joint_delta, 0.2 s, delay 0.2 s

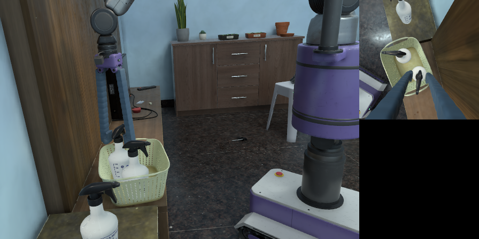R joints -53 61 76 0 42 -61, 547 674 155, 1 1 -100, 91 41 1, 62. Torso joints 85. Camera -296 1274 565, 63 -71 -33, -76 -65 -5

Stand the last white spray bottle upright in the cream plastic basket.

R500489502500509500500
